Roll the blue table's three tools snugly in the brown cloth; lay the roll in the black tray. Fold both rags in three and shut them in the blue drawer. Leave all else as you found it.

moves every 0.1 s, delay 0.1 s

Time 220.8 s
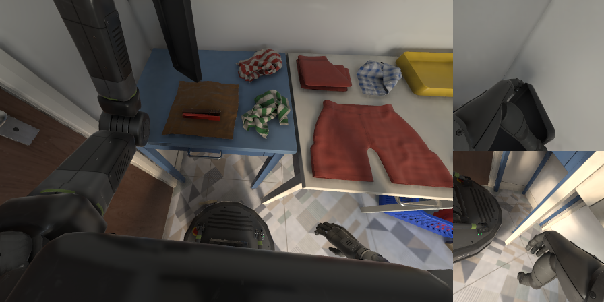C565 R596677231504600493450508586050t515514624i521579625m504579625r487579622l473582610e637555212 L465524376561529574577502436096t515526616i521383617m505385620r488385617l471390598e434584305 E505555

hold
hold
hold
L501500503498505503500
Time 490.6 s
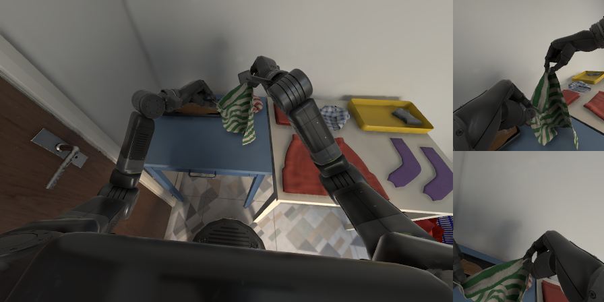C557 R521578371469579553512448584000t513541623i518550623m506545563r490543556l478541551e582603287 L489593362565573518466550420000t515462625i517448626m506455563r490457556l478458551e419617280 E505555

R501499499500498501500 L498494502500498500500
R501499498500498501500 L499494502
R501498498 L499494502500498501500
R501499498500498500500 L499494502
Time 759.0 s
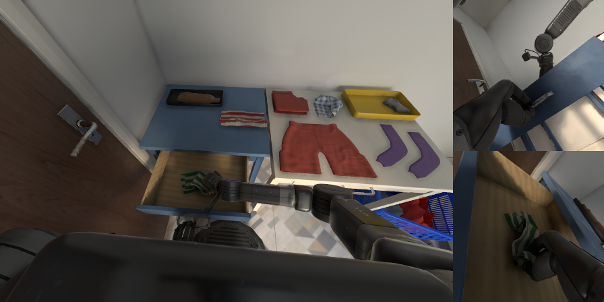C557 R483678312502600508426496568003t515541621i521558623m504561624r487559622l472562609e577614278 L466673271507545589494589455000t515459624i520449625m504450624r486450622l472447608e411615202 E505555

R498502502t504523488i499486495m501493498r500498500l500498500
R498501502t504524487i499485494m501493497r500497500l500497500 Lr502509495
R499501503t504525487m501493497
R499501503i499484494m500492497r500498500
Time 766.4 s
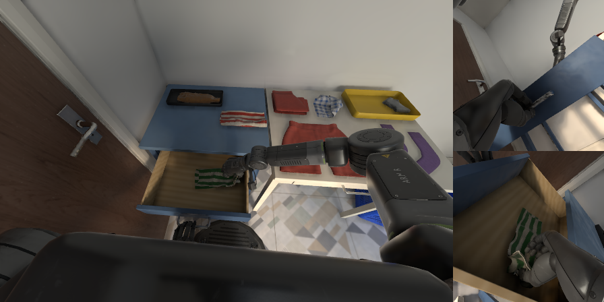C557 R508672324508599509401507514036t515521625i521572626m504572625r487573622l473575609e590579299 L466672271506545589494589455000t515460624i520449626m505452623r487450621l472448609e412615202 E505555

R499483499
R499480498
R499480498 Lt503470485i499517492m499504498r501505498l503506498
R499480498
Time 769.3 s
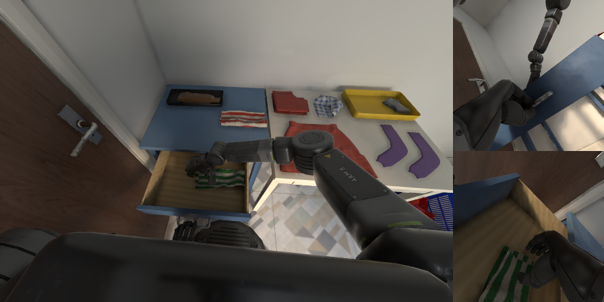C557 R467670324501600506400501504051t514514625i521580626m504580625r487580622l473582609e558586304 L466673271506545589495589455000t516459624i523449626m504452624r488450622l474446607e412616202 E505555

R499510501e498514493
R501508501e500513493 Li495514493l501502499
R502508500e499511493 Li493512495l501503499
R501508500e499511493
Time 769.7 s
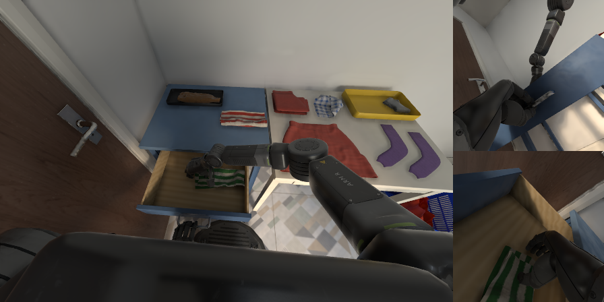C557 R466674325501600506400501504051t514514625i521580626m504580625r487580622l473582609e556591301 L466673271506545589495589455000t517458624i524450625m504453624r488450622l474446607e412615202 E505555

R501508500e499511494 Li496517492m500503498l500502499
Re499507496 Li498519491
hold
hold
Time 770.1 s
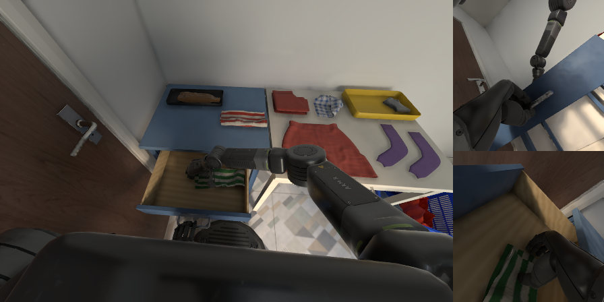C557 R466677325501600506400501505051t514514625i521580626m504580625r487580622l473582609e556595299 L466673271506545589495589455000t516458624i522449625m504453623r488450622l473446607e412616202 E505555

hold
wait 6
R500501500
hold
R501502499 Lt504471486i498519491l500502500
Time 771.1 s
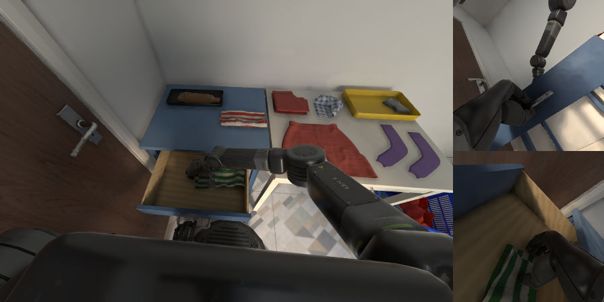C557 R466677325501600506400501504051t514514625i521580626m504580625r487580622l473582609e556595299 L466673271506545589495589455000t515458624i521449625m504452623r488450622l473446607e412616202 E505555

R501502500
R501503500t501500500
hold
Rt501501500 Li499520490m501504498l500503499
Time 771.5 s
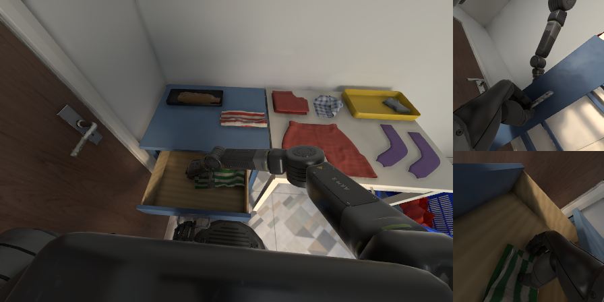C557 R466678325501600506400501504052t514513624i521580626m504580625r487580622l473582609e555596298 L466673271506545589495589455000t515458624i520449625m504452624r488450622l472445608e412616202 E505555

R502502500t501503500i500499500m500499500r500495500l500495500
R503502500t501511499i500495499m500497499r500494500l500494500
R504502500t502520497i500490499m500495499 Lt505471485i498519491m500506496l501503500
R505502500t503531492i500484497m500492498r500497500l500497500
R504501499t503529492i500485497m500490498r500496500l500496500
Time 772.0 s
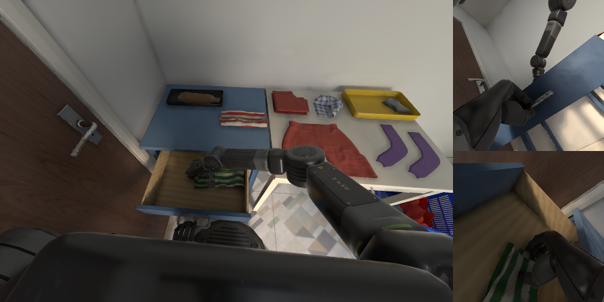C557 R467678325501600506400501504039t515521624i521574625m504577625r487575622l473577609e556596298 L466673271506545589495589455000t515458624i521449625m504453623r488450622l472446608e412616202 E505555

R504501499t502520493i500487497m500490498r500493500l500494500
R504500500t501508498i500492499m500492500r500492500l500492500
R504501500t500500502i500495500r500493500l500493500
R504501500t499498502i500496500r500494500l500494500
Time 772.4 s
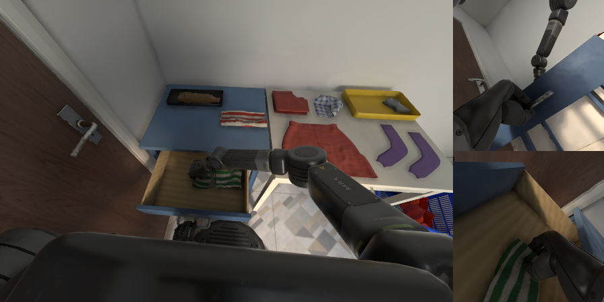C557 R468678325501600506400501504003t517546618i521562623m504565623r487568622l472570609e557596298 L466673271506545589495589455000t516458624i522449625m504453623r488450622l473446608e412616202 E505555

R505502500t499495503i500497500m500498501r500495500l500495500
R505502500r500496500l500496500
R505502500t499495502i500499500r500497500l500497500
R505502500t500503500i499497500m500497500r500497500l500497500
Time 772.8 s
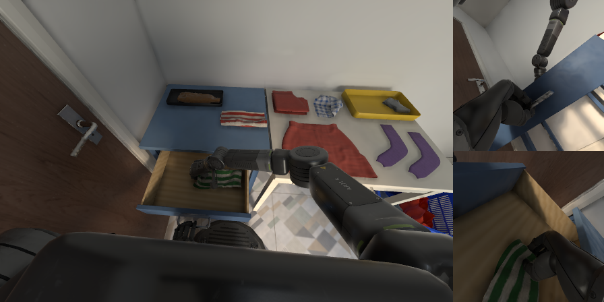C557 R469678325500600506400500504005t516541621i521560624m504563624r487561622l472563609e558596298 L466673271506545589495589455000t516458624i522449625m504453623r488450622l473446608e412616202 E505555

R505502500t500504499i499496499
R505502501t501512495i499491497m500495498r500498500
R506502501t502516493i500488497m501494498r500498500l500498500
Rt503522489i500485495m501492497
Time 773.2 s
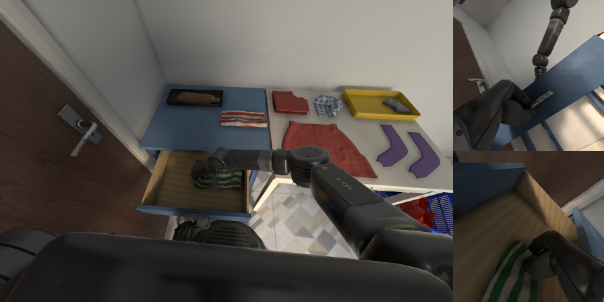C557 R470678324500600506400500504002t516542621i520559624m504560624r487558622l472560609e559596298 L466673271506545589495589455000t516458624i522449625m504453623r488450622l473446608e412616202 E505555

R506502500t503523488i500484494
R506502500t503524487i499483493m500492497r500498500l501498500
R506502500
R505502500t503525487i498482493m500491496r500498500
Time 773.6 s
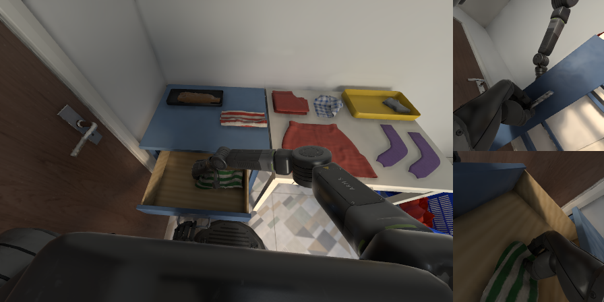C557 R471678325500600506400500504001t516543621i522559625m504559624r487557622l472558609e560596298 L467673271506545589495589455000t516458624i522449625m504453623r488450622l473446608e412616202 E505555

Rl500499500
Ri499481493
Rr500499500l500499500
Rt504525487m501491497
Ri500480492r500498499l500499500
R503502501t504526486m500491496
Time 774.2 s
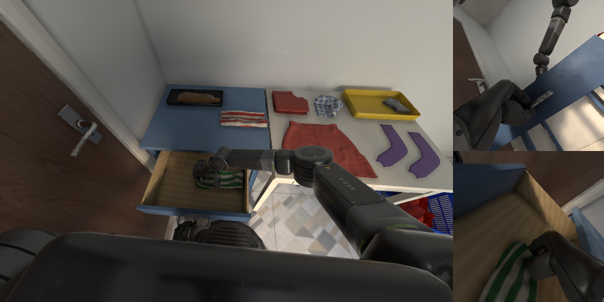C557 R471678324500600506400500504000t515543621i520559625m504558624r487555622l473556609e561596298 L466673271506545589495589455000t516458624i522449625m504453623r488450622l473446608e412616202 E505555

Rm500490496l500499500
hold
hold
R501494501t504527486i499479492
R500489501r500499500 Lt505471486i497520490m501507496r500504498l501504499
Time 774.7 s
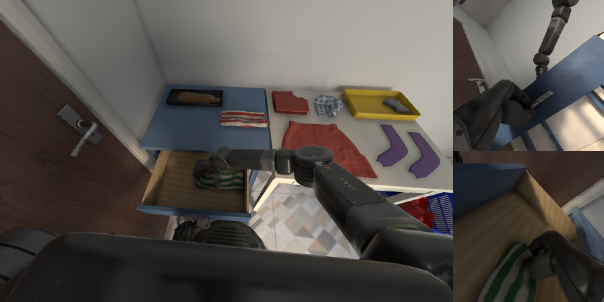C557 R471678324500600506400500504000t516543621i520559625m504557625r487553621l472555609e561596298 L466673271506545589495589455000t516458624i522449625m504453623r488450622l473446608e412616202 E505555

R499484502l500499500
R499483502t505528485r500498500
R498482501499500500500i504479491m501491495
R498482501
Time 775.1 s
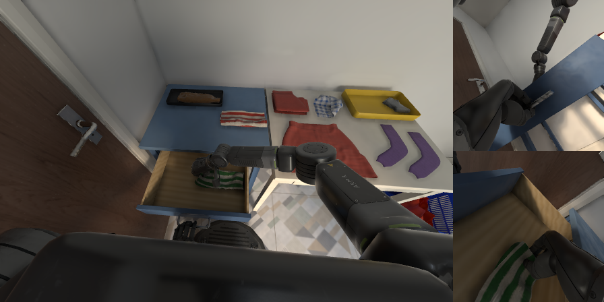C557 R471673325501600506400501504000t514543622i516559625m504556625r487552621l472554609e562593300 L466673271506545589495589455000t516458624i522450625m504453623r487450622l473446608e412616202 E505555

R498482501
R499481501i502478491
R502478501
R506473502500501501500e511484507
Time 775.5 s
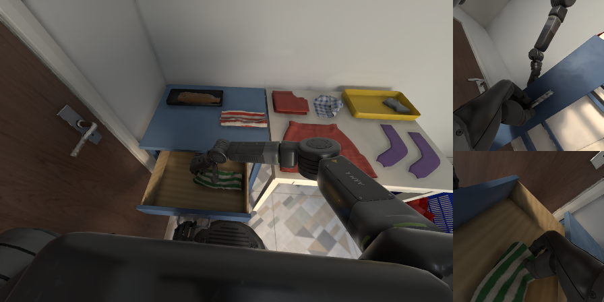C557 R470666325501600505400501504000t515543622i517559625m504557625r487551621l472554609e563590301 L466673271506545589495589455000t516458624i522450625m504454623r487450622l473446608e412616202 E505555

R509471502
R509470503500502500500
R509471502
R509471502
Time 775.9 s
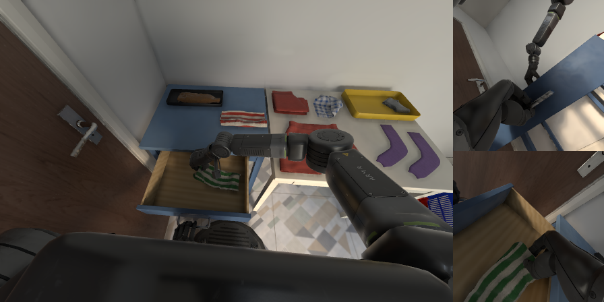C557 R473656326500600505400500506000t514543622i516559626m504557625r487551621l472554609e568584304 L466673271506545589494589455000t516458624i522450625m504454623r487450622l473446608e412616202 E505555

R509471502500501500500
R509471503
R510474502
R512476502499501500500e513484503
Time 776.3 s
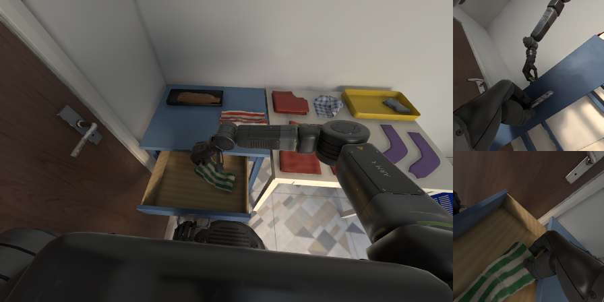C557 R476644327501600505400500507000t514543622i516559626m504557625r487551621l472554609e573578305 L466673271506545589495589455000t516458624i522450625m504454623r487450622l473446608e412616202 E505555

R513478501e514484502 Lm501507495l500503499
R514478502
R514477502 Lm502508495
R513477502
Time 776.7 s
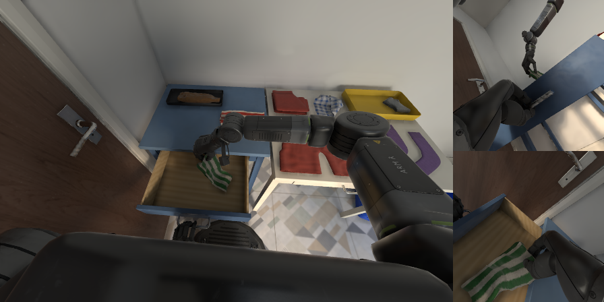C557 R480635327501600505400500508000t514543622i516559626m504557625r487551621l472554609e578572306 L466673271506545589495589455000t515458624i522450625m503454623r487450622l472446608e412615202 E505555

R513477502
R513478502 Lt504470485i497520490m500506496r501503499
R514478502
R513480501
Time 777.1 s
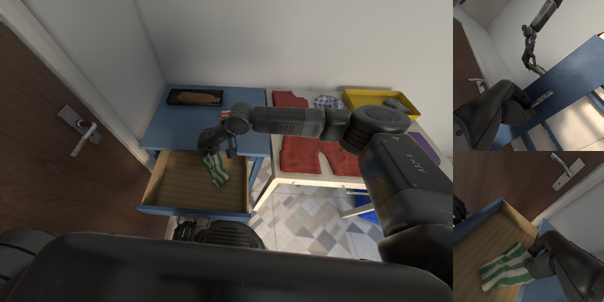C557 R485626328501600505400500508000t514543622i516559626m504557625r487551621l472554609e583567305 L466673271506545589495589455000t516458624i522450625m504454623r487450622l472446608e412615202 E505555

R508486501 Lm502509494
R504494500
Lm502508495
Lm500505497
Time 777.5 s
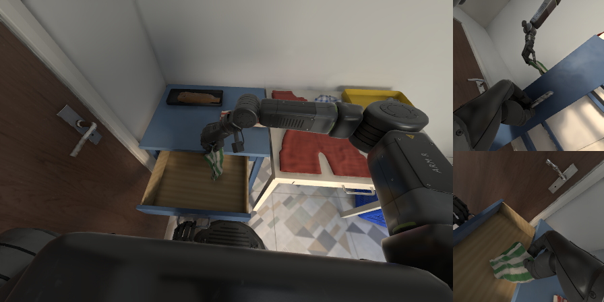C557 R489621328501600505400500508000t514543622i516559626m504557625r487551621l472554609e587564305 L466673271506545589494589455000t516458624i521450625m505454623r487450622l472446608e412615202 E505555

Lm501506496
Lm502508495
Lm499505497
hold
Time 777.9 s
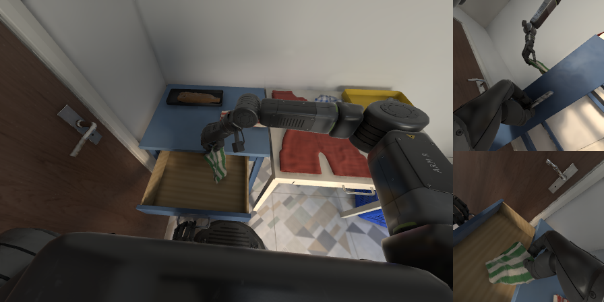C557 R489621328501600505400501508000t514543622i516559626m504557625r487551621l472554609e587564305 L466673271506545589494589455000t516458624i521450625m505454623r487450622l472446608e412615202 E505555

hold
hold
hold
hold
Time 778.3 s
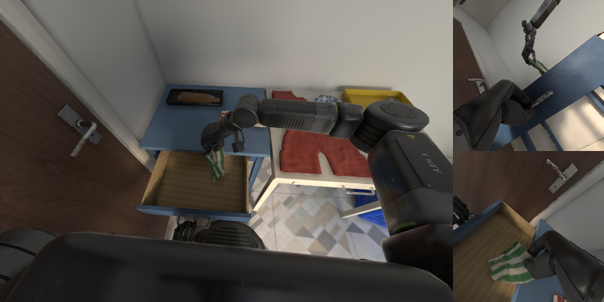C557 R489621328501600505400501508000t514543622i516559626m504557625r487551621l472554609e587564305 L466673271506545589494589455000t515458624i521450625m504453623r487450622l472446608e412615202 E505555

hold
hold
hold
hold
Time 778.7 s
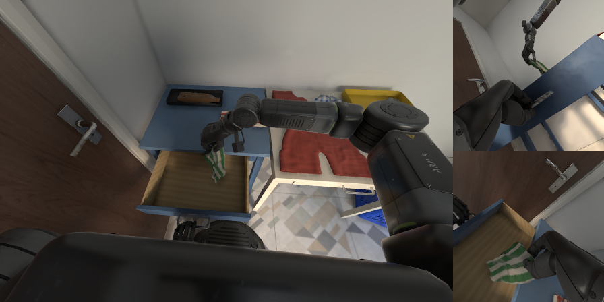C557 R489621328501600505400501508000t514543622i516559626m504557625r487551621l472554609e587564305 L466673271506545589494589455000t515458624i521450625m504453623r487450622l472446608e412615202 E505555

Lm501506496
hold
hold
hold
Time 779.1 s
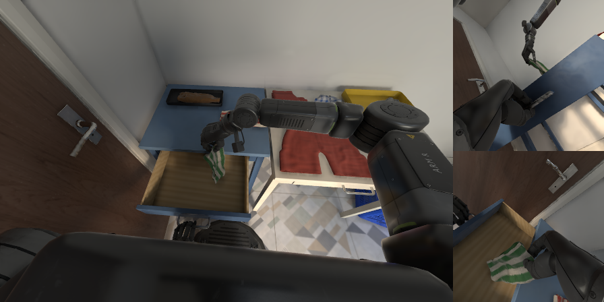C557 R489621328501600505400501508000t514543622i516559626m504557625r487551621l472554609e587564305 L466673271506545589495589455000t516458624i521450625m506453623r487450622l472446608e412615202 E505555

Lm499505497
R502495500501498500500
R507485499501492500500
R512475498501487501500
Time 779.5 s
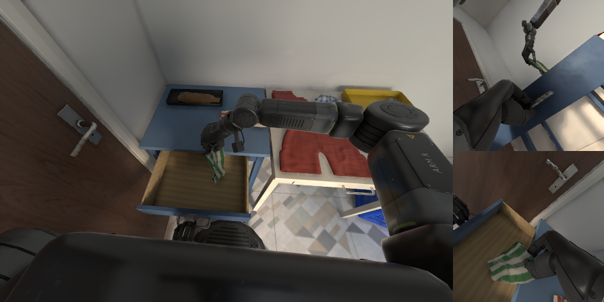C557 R489621328501600505400501507000t514543622i516559626m504557625r487551621l472554609e587564305 L466673270506545589495589455000t516458624i521450625m505453623r487450622l472446608e412615202 E505555

R514470497501485501500
R514470497501485501500e508486498
R514470497501485500500
R514470498501485500500
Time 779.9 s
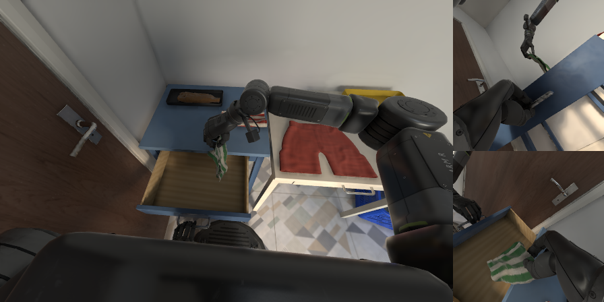C557 R493611327499600507401500489000t515543622i516559626m504556625r487551621l472554609e590560304 L466673271506545589494589455000t516458624i521450625m505453623r487450622l472446608e412615202 E505555

R514471497501485500500
R514470497501485500500
R515470497501485500500
R514470498501485500500
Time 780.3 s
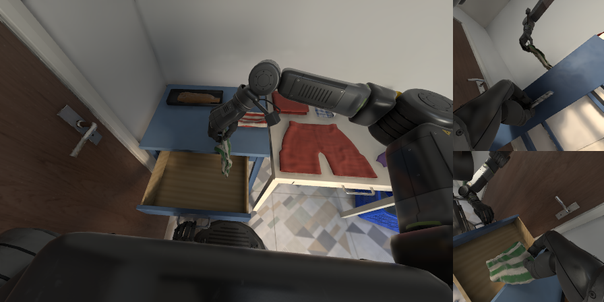C557 R499599326497600508405500469000t515543622i516559626m504556625r487551621l472554609e593556303 L466673271506545589495589455000t516458624i521450625m505453623r487450622l472446608e412616202 E505555

R514470497501485501500
R512475497501487500500
R507485499501493500500
hold
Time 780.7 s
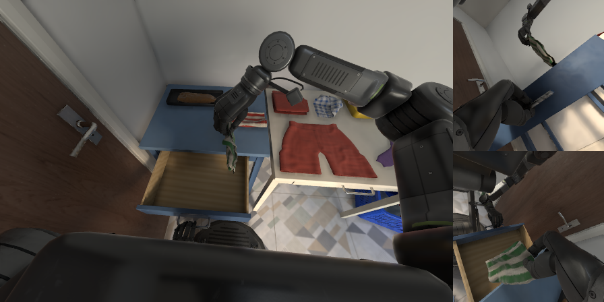C557 R504588325494599509413500451000t515544622i516559626m504556625r487551621l472554609e594553303 L466673271506545589494589455000t516458624i521450625m505453623r487450622l472446608e412616202 E505555

R500500500 Lm500506496
hold
hold
hold
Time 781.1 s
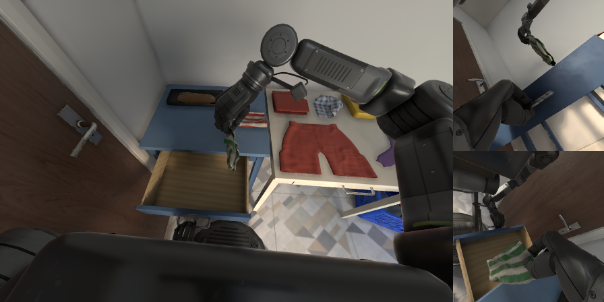C557 R504587325494599510414500449000t515544622i516559626m504556625r487551621l472554609e594553303 L466673271506545589494589455000t516458624i521450625m505453623r487450622l472446608e412616202 E505555

hold
hold
hold
hold
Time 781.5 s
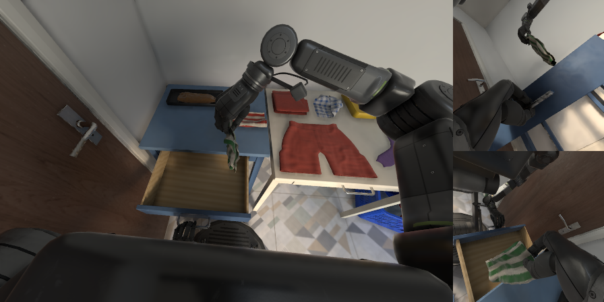C557 R504587325495599509414500449000t515544622i516559626m504556625r487551621l472554609e594553303 L466673271506545589495589455000t516458624i521450625m505453623r487450622l472446608e412616202 E505555

hold
hold
hold
hold
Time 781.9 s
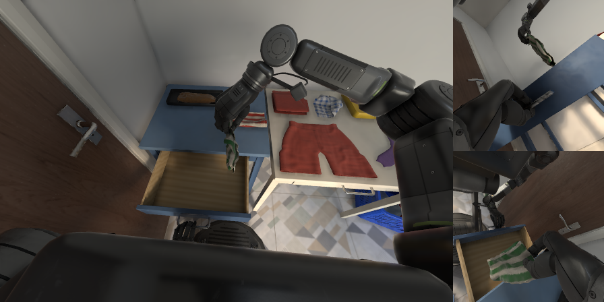C557 R504587325495599509414500449000t515544622i516559626m504556625r487551621l472554609e594553303 L466673271506545589494589455000t516458624i521450625m505453623r487450622l472446608e412616202 E505555

hold
hold
hold
hold
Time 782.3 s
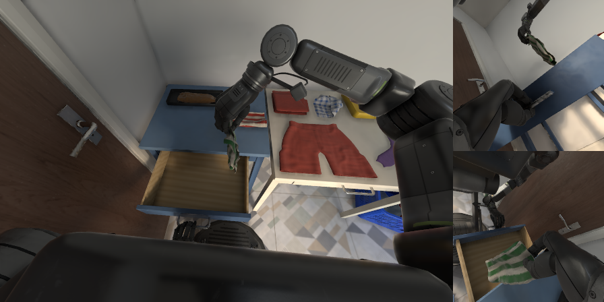C557 R504587325495599509414500449000t515544622i516559626m504556625r487551621l472554609e594553303 L466673271506545589494589455000t516458624i521450625m505453623r487450622l472446608e412616202 E505555

R503511502499503500500e504502498
R505524504499505500500e507508496
R507532506499507500500
R507532506499508500500
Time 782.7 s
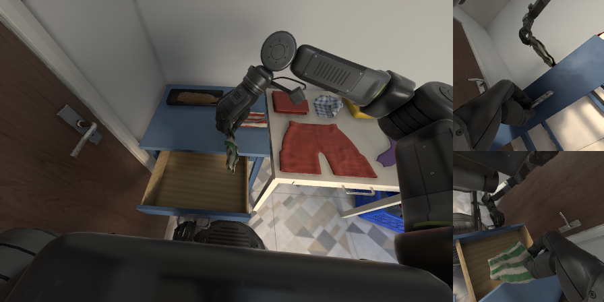C557 R505591325495599509412500452000t515544622i516559626m504556625r487551621l472554609e595554302 L466673271506545589495589455000t516458624i521450625m505453623r487450622l472446608e412616202 E505555

R507532505499508499500
R507532505499508499500 Lt503471485m500507495l500503500
R507531505499508500500
R507531506499508500500 Lt504470485m498505497l502504499
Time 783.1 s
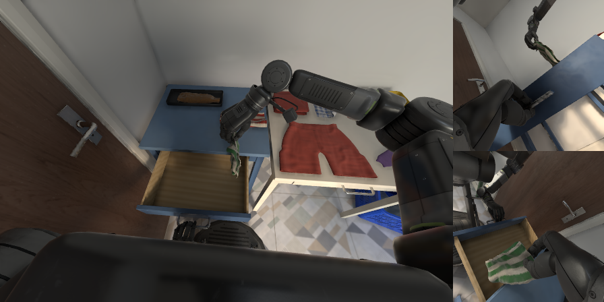C557 R508604327497600508408500461000t515543622i516559626m504556625r487551621l472554609e598560300 L466673271506545589494589455000t516458624i521450625m506453623r487450622l472446608e412616202 E505555

R506531505499508500500e505511495
R506529505499507499500
R502524503500505500500
R498518502500502500500
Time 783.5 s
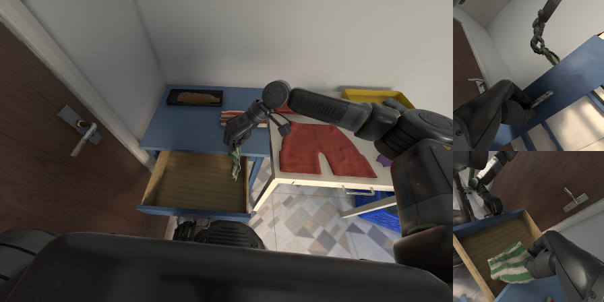C557 R510616329498600506404500471000t515543622i516559626m504556625r487551621l472554609e600565298 L466673271506545589494589455000t515458624i521450625m503453623r487450622l472446609e412616202 E505555

R495515501 Lm502506496l501503499
R494514500
R491511501501501499500
R487507501 Lm499505497l502504499
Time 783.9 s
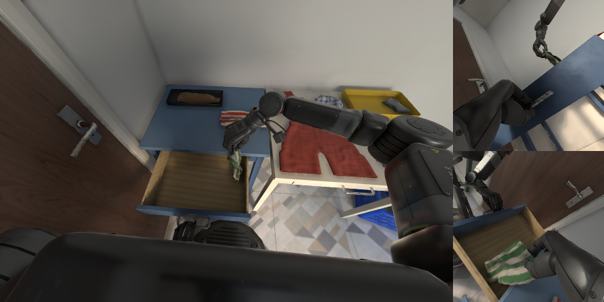C557 R509623330498600506404500473000t515543622i516559626m504556625r487551621l472554609e598569298 L466673271506545589495589455000t516458624i521450625m506453623r487450622l473446608e412616202 E505555

R484505502501502499500
R484505502500502499500
R483505502500502498500
R483506501
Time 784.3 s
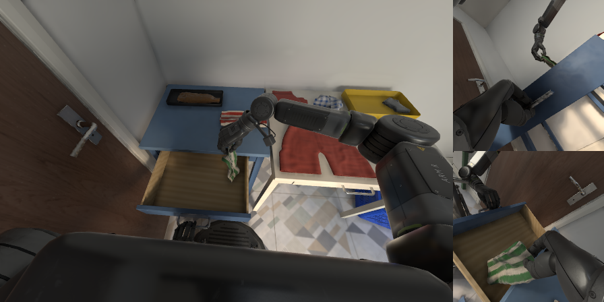C557 R503626331500600507403502475000t515543622i516559626m504556625r487551621l472554609e594570300 L466673271506545589495589455000t516458624i521450625m505453623r487450622l473446609e412616202 E505555

R482506502501502499500e484499508
R482508502501503499500 Lm500506497l500504499
R482508503502503499500
R481508502
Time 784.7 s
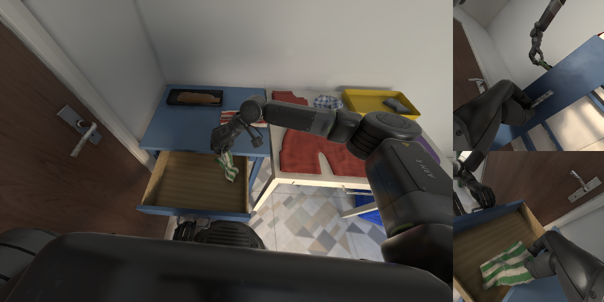C557 R496629331502600508403504478000t515543622i516559626m504556625r487551621l472554609e587570303 L466673271506545589495589455000t516458624i521450625m505453623r487450622l472446609e412616202 E505555

R481508502501502500500 Lm499505497l502505498
R481509502501503500500
R483511502501503500500
R483512502502503500500 Lm501506496l501504499
